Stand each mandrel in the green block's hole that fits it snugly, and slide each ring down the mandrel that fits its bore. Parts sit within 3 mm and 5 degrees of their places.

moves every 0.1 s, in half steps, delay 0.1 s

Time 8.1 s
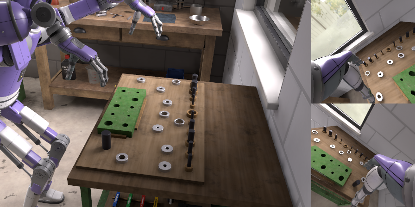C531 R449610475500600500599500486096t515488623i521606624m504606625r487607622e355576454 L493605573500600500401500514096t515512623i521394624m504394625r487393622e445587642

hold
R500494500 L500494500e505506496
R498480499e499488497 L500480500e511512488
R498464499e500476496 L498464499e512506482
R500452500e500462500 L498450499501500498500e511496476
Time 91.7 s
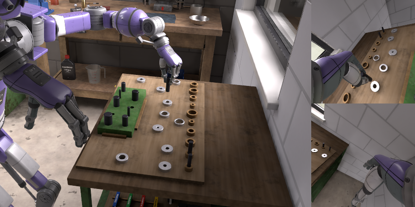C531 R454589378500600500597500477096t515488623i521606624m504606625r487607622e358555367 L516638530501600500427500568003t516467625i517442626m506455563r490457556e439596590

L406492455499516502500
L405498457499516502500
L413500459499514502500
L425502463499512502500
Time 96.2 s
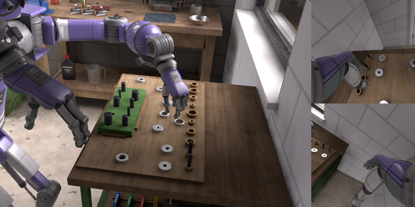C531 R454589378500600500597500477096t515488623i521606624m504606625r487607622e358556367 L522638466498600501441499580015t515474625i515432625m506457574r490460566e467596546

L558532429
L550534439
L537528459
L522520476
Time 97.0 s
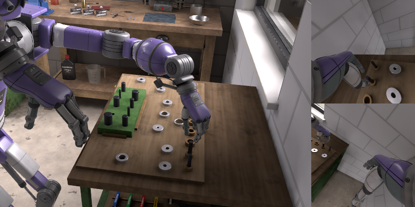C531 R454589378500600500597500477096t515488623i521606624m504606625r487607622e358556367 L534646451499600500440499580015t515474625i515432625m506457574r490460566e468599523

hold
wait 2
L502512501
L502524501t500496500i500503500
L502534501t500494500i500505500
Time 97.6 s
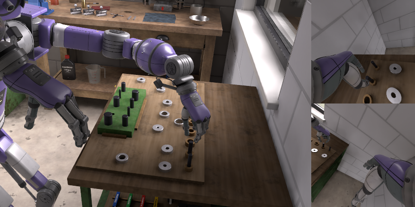C531 R454589378500600500597500477096t515488623i521606624m504606625r487607622e358556367 L534648452500600500440500580015t515474625i515432625m506457574r490460566e468601523

L500538500t500494500
L500534500t500494500i500505500
L500520500t500495500i501505500
L500510500t500495500i501505500
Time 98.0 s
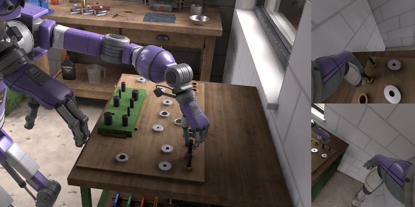C531 R454589378500600500597500477096t515488623i521606624m504606625r487607622e358556367 L534654452500600500440500580006t515468625i515437625m506457574r490460566e468604523

Li501506500
Lt500494498i500505498
Lt501489496i501510496m500500497r500500497
Lt502484494i502514494
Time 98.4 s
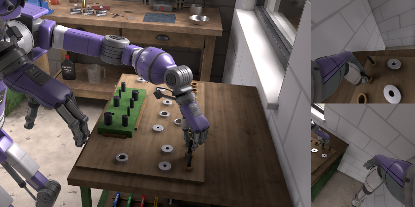C531 R454589378500600500597500477096t515488623i521606624m504606625r487607622e358556367 L534656452500600500440500580002t515465625i516441625m506457573r490460565e467604522

Lm500500497r500500497
Lm500500497r500500497
L500498500m500500497
L500494500m500500497r500500497
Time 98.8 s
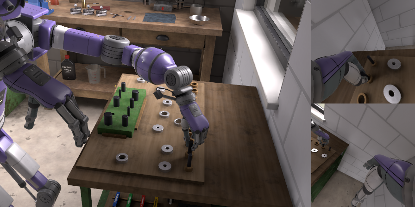C531 R454589378500600500597500477096t515488623i521606624m504606625r487607622e358556367 L534656452500600500440500580001t515464624i516441625m507456569r490460561e467605523

L500482500e500482504
L498470503t501486495m500500497r500499497
L487458511
L471452520500502500500
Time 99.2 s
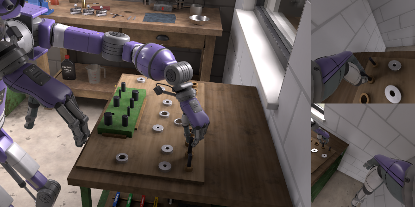C531 R454590378500600500597500477096t515488623i521606624m504606625r487607622e358555367 L533650453500600500440500580001t515464624i516441625m507456566r490459558e468601525

L449454538500504500500m500500497r500499498
L427462553500506500500
L419472560499506502500
L416478561499506502500m500499499r500499499e476490601
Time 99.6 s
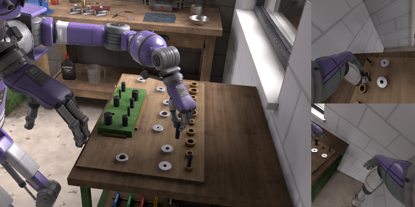C531 R454589378500600500597500477096t515488623i521606624m504606625r487607622e358555367 L521642461501600500443500582001t515464624i516441625m507456564r490458556e468598540

L416484561501506503500e471488594
L413486562501506503500e467490589
L415490563501508503500e461496586
L414490564501508503500e456496579
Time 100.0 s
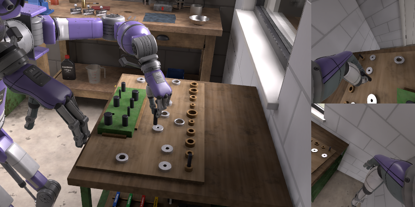C531 R454590378500600500597500477096t515488623i521606624m504606625r487607622e358555367 L503639474501600500446501584001t515464624i516441625m507455563r490457556e462596561

L415492563501506503500e452494574
L415494563499506502500e447494571
L412498563501508503500e441496573
L413498562501508503500e437494568
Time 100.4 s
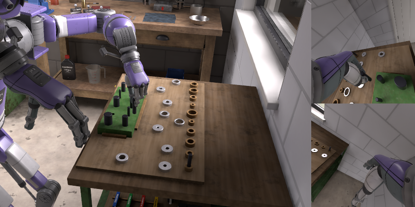C531 R454590378500600500597500477096t515488623i521606624m504606625r487607622e358555367 L485637488501600500450501587001t515464624i516441625m507455563r490457556e451595578

L421502557501506503500
L431502551500506500500
L449506538
L470508522501502503500
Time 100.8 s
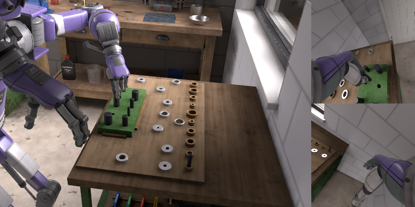C531 R454589378500600500597500477096t515488623i521606624m504606625r487607622e358556367 L468638501501600500454501589001t515464624i516441625m507455563r490457556e434594594

L486506508
hold
hold
hold
hold
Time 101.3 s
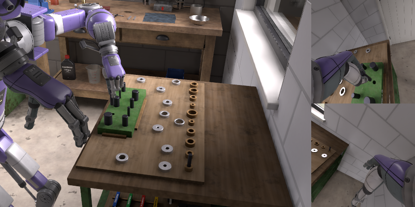C531 R454589378500600500597500477096t515488623i521606624m504606625r487607622e358556367 L466638502500600500455500589001t515464624i516441625m507455563r490457556e433594595

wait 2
L501522503498500499500
L501544503497500498500
L499548502496500500500
L500538500
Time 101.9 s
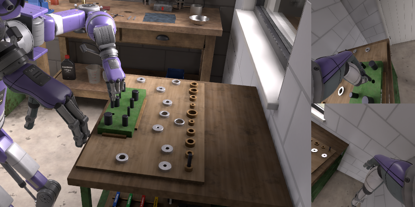C531 R454589378500600500597500477096t515488623i521606624m504606625r487607622e358556367 L466643502500600499455501589001t515464624i516441625m507455563r490457556e432596595

L500528500
L500520500
hold
hold
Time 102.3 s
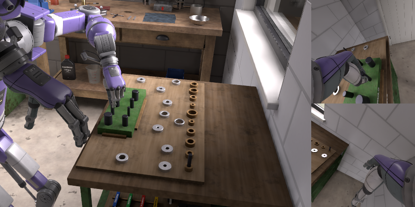C531 R454589378500600500597500477096t515488623i521606624m504606625r487607622e358556367 L466650502500600498455502589001t515464624i516441625m507455563r490457556e431598595

hold
L500516500t501493498i501507498
L500530500t499500500i500501500
L499524502t500501500i500499500
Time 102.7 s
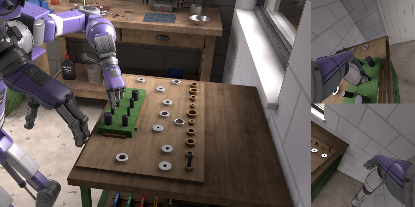C531 R454589378500600500597500477096t515488623i521606624m504606625r487607622e358556367 L466651502500600497455502589001t515464624i516441625m507455563r490457556e431598595

L500510500t500501500i500499500
Lt500502500i500498500
L500498500t500503500i499497500
L500482500t500506500i499494500m500500502r500501504
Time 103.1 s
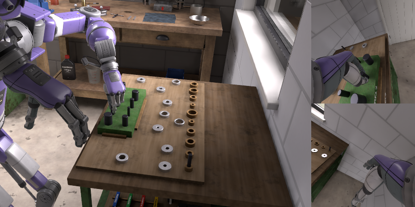C531 R454589378500600500597500477096t515488623i521606624m504606625r487607622e358556367 L466655502500600497455502589005t515466624i516438626m507455563r490457556e431599595

L501462498i499496500m500501507r500502506
L507436492501498498500i500498500m500500506r500502508
L516414484501496498500m500500503e522472489
L533410466500494500500m499501504r500501504
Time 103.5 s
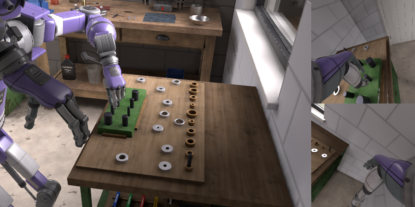C531 R454589378500600500597500477096t515488623i521606624m504606625r487607622e358556367 L467644501501600498454503589012t515472624i515433626m507456569r490459563e434595594

L550422450499492502500
L564446437502488501500m499500505r500500502
L572464428502486501500m500500502
L575482423500486500500m500499502
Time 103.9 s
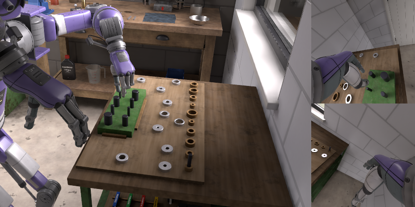C531 R454589378500600500597500477096t515488623i521606624m504606625r487607622e358556367 L479629489500600498448501585012t515472624i515433626m506457573r490460566e449592581

L578496422501486498500
L580506421501484498500e556496412
L580514421501484498500e547498412
L578520424499484497500e539502414
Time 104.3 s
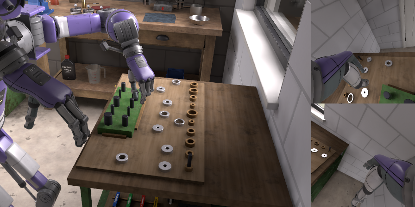C531 R454589378500600500597500477096t515488623i521606624m504606625r487607622e358555367 L493628475500600499440500580012t515472624i515433626m506456574r490460566e459591566

L576528425498486499500
L576530425499486497500
L577534424501486498500
L575538427501486498500
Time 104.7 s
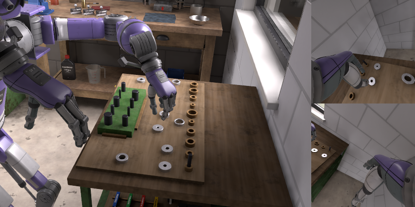C531 R454589378500600500597500477096t515488623i521606624m504606625r487607622e358555367 L510633458499600499431500573012t515472624i515433626m506456574r490460566e467593546

L574542429501486498500
L572544432499486497500
L563542439499488497500
L544536458500490496500
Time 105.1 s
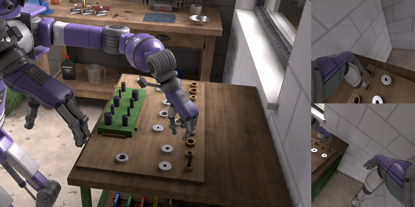C531 R454589378500600500597500477096t515488623i521606624m504606625r487607622e358555367 L525641442498600500424499565012t515472624i515433626m506456574r490460566e468596523

L527526476
L514514492
hold
hold
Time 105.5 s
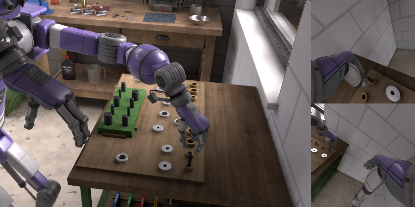C531 R454589378500600500597500477096t515488623i521606624m504606625r487607622e358555367 L532646436500600500422500562012t515472624i515433626m506456574r490460566e466598510

hold
hold
hold
hold
L502512501
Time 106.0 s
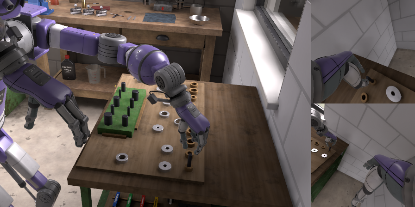C531 R454589378500600500597500477096t515488623i521606624m504606625r487607622e358555367 L532646436500600500422501562012t515472624i515433626m506456574r490460566e466598510

L502524501t500497500i500504500
L500536500t500495500i500506500
L500538500t500495500i500506500e498514495
L500532500t500495500i501507500e498510495
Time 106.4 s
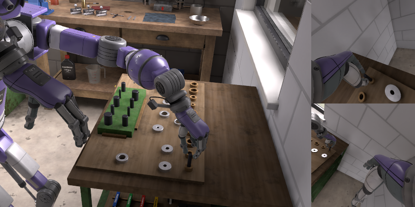C531 R454589378500600500597500477096t515488623i521606624m504606625r487607622e358555367 L532652436500600500422500562007t515469624i515438626m506456574r490460566e466601510

L500522500t500495500i501507500e500506496
L500510500t500495500i501507500
L500502500t500498499i500504498
Lt501493497i502509496m500500499r500500498
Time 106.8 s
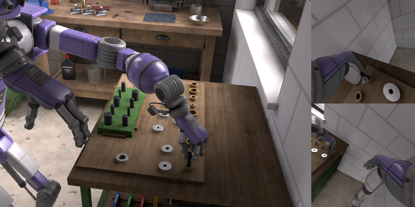C531 R454589378500600500597500477096t515488623i521606624m504606625r487607622e358555367 L532656436501600500422501562002t515466625i516443627m506456574r490460566e465602509

Lt501487495i502513494m500500497r500500497
Lt502484495i503514495
Lm500500497r500500497
Lm500500497r500500497
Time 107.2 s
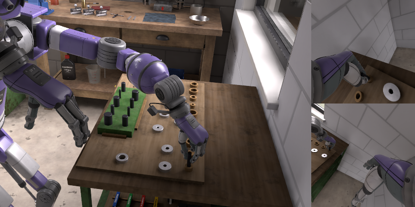C531 R454589378500600500597500477096t515488623i521606624m504606625r487607622e358555367 L532656436500600500422501562000t515465624i517443626m506456571r490460563e465602509

L500496500t501487495i501515494m500500497
L500492500t502487496m500500497r500500497
L500480500
L498470503m500500497r500499497
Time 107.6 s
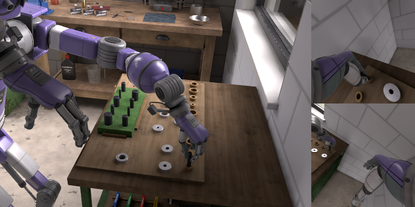C531 R454589378500600500597500477096t515488623i521606624m504606625r487607622e358555367 L532655436500600500422501562000t515465624i516443626m506456568r490460560e465602509

L491460520
L483454543502502501500
L474458572502506501500t502486495m500500497r500499498
L464468594499508502500
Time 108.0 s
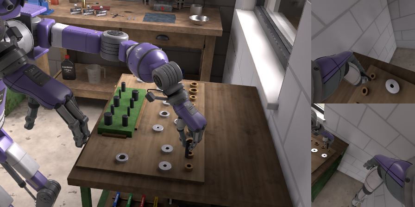C531 R454589378500600500597500477096t515488623i521606624m504606625r487607622e358555367 L529646442501600500422500563000t515465624i516444625m506456566r490459557e467598517

L457476607499508502500e498490632
L456482604501506503500e486490620
L457484607501506503500e476490617
L459488603501508503500
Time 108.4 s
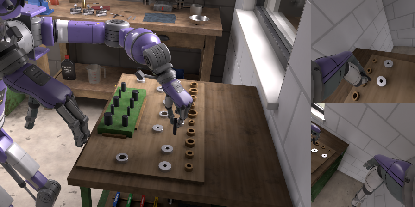C531 R454589378500600500597500477096t515488623i521606624m504606625r487607622e358556367 L521641465501600500425501567000t515465624i516444625m506456563r490458556e467596544

L456490608501508503500
L455492606499508502500
L457492607499508502500
L457494607501508503500
